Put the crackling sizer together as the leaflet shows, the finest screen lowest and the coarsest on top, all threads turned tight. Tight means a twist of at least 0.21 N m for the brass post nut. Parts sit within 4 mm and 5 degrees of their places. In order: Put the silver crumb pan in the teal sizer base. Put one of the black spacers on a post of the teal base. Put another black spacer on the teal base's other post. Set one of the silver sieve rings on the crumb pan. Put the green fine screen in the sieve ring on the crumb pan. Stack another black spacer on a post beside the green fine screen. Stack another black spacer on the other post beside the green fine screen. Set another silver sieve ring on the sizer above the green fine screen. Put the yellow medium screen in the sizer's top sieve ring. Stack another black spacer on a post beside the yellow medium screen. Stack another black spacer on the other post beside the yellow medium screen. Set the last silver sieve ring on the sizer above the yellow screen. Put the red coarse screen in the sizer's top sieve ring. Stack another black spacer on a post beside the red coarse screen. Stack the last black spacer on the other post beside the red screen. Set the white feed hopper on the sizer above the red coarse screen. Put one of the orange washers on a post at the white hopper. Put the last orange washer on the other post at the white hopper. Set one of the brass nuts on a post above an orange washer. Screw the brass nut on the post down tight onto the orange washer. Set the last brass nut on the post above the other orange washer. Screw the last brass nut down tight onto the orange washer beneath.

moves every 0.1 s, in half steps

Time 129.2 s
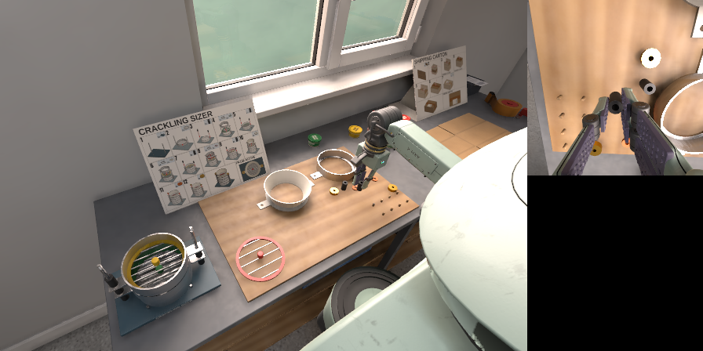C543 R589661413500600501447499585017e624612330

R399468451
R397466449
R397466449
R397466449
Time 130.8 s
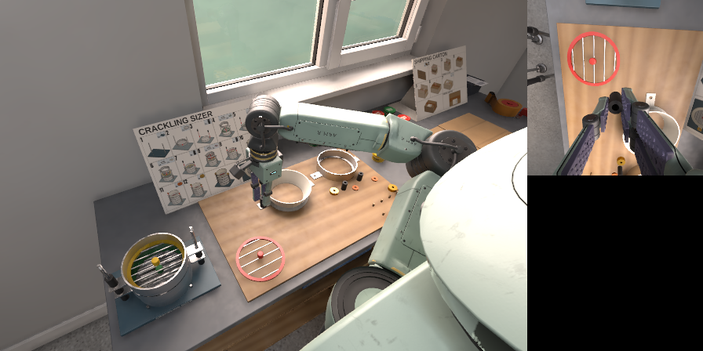C543 R504633371500600500448500585017e593586353

R401468451500500500500e413494550
R399468451e403496547
R399466451e398496541
R397468449
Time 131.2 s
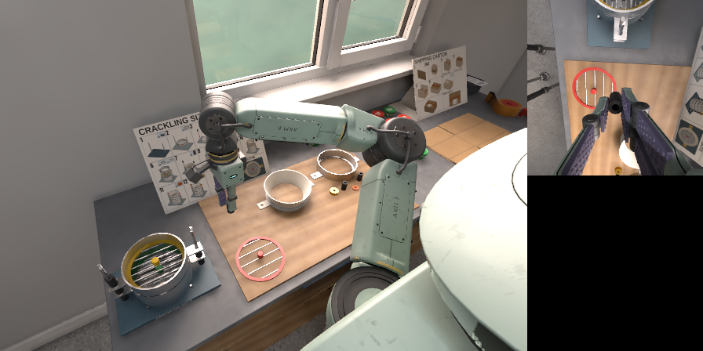C543 R482626360501600500448500585017e573584363

R401468451e397488522
R404468452e394498519
R417474459e410496510
R440482470
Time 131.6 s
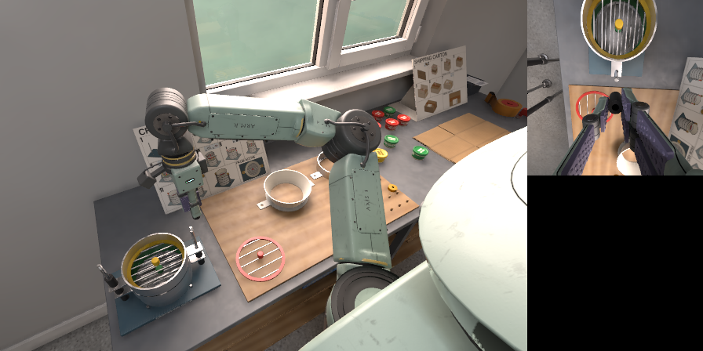C543 R463620351501600500448501585017e551582366

R465488484
R488496494
R497498500
R500500500
hold
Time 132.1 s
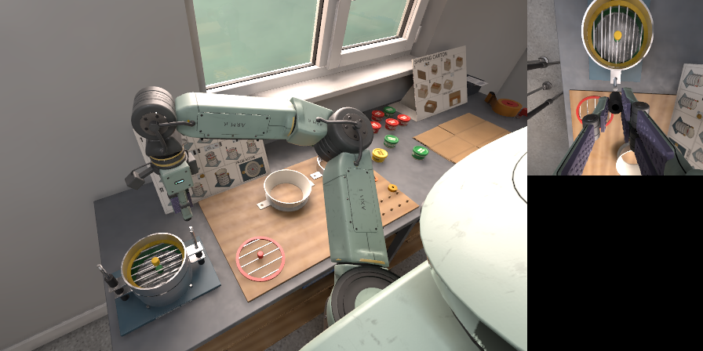C543 R461619350500600500448500585017e547581365

R500510500
R500524500
R500534500
R500536500500500503500
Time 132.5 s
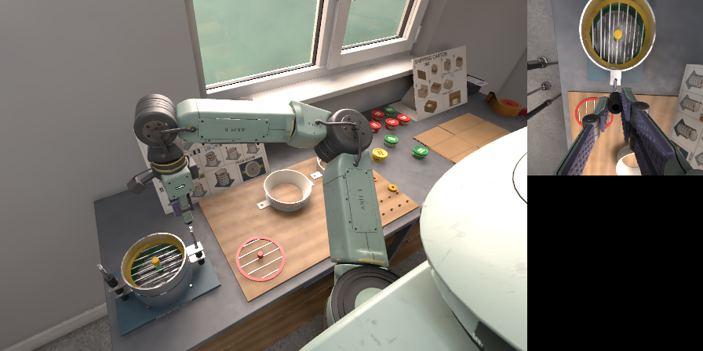C543 R460624350500600500448500585017e547582366

R501532502
R501526502
R500526500
R499534498
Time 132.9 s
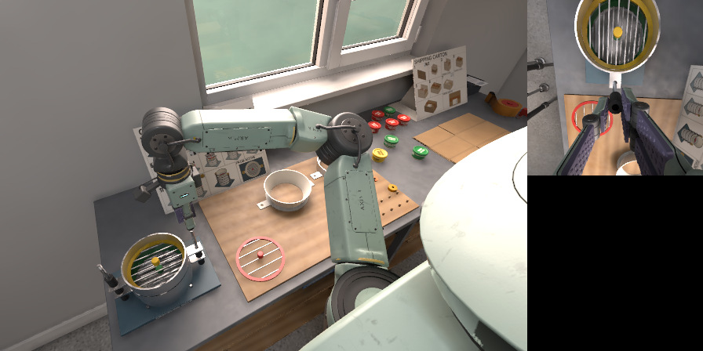C543 R461630350499600500448500585017e548585368

R500550500
R500566500
R500574500
R500572500
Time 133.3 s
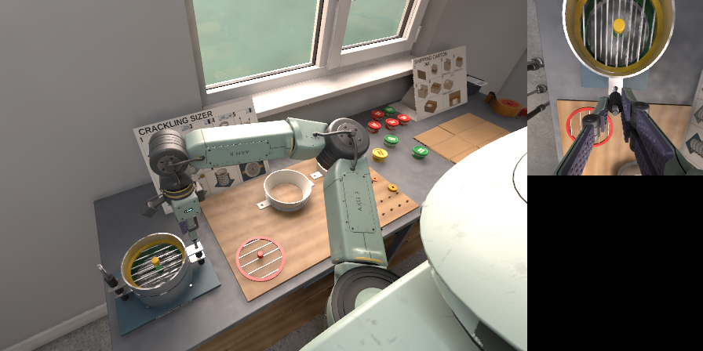C543 R461643350499600500448500585017e549591370

R500558500
R500542500
R500520500
R500508500
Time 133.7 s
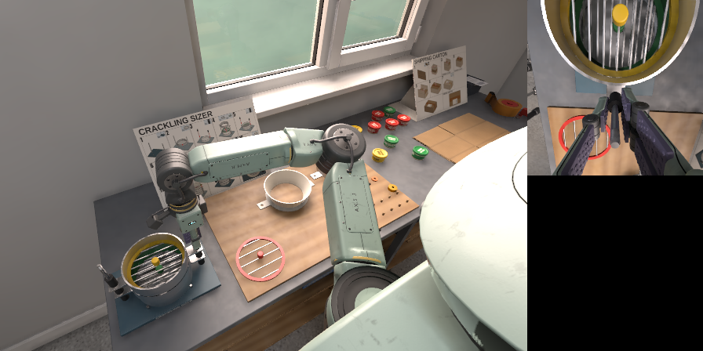C543 R461652350499600500448500585017e549595371

hold
hold
R500502500500500500510
R500502500500500500508
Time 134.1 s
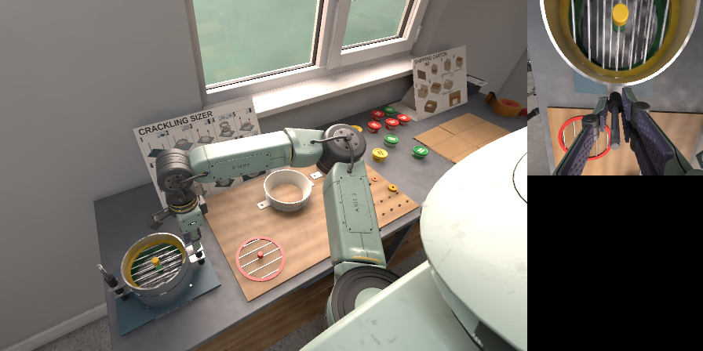C543 R461652350499600500448499585020e549595371

hold
hold
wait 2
R500488500
R500470500
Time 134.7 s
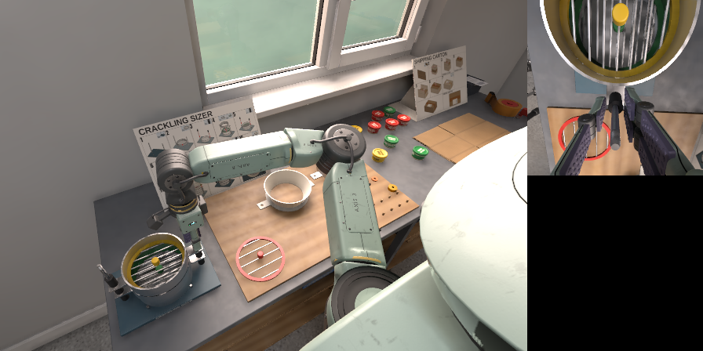C543 R461651350499600500448500585025e549595371

R501446502
R504422502
R512412506
R524418515
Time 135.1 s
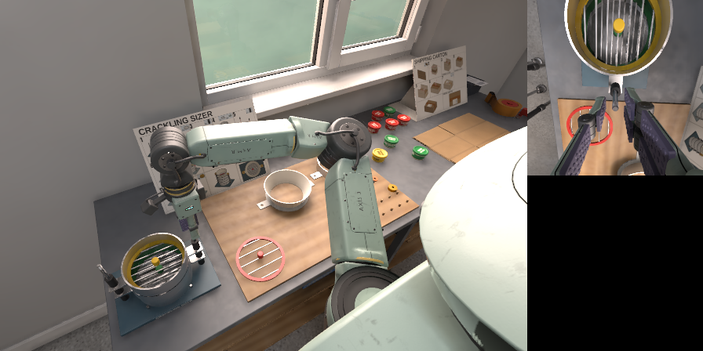C543 R462637350499600500448499585025e550588369

R542444529500500497500
R560474543
R578498554
R588514561
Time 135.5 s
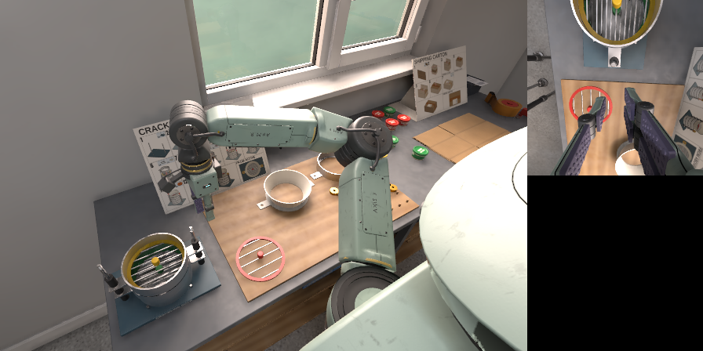C543 R473630358500600500448500585025e562588367

R588522561
R590526560
R590526560
R590526560e580518470
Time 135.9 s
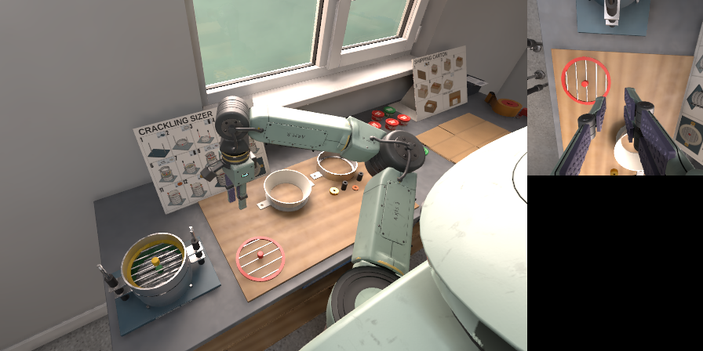C543 R492634371499600500448500585025e580595365

R589526563e580502460
R588526561e570508463
R591526562
R592528563
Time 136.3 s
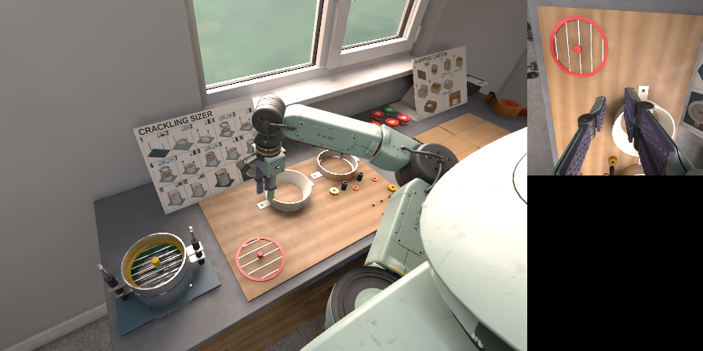C543 R511640384499600500448500585025e596599357

R591524562e552498459
R590524560e546490458
R590524560e540508467
R588526561e533524478
